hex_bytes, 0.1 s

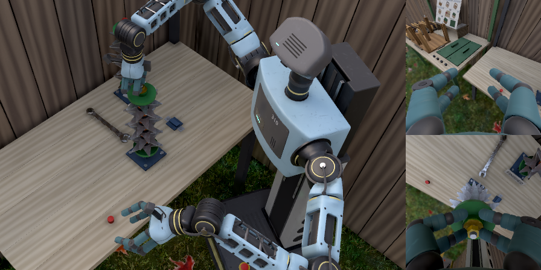R -155 1073 1007, 1 100 0, 16 0 99, 14, tips 19 -15 109, 19 15 109, -19 16 110, -19 -16 110. L -127 1030 499, -86 50 9, 10 0 99, 54, tips 19 35 131, 19 -35 131, -19 -35 131, -19 35 131. Base. Camera 1429, 4 79 61, 100 -5 0

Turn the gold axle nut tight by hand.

800800800800800800DE78008008008008008008008008008008027F180080080080080080084F800800800800800800800800800800800800800800800
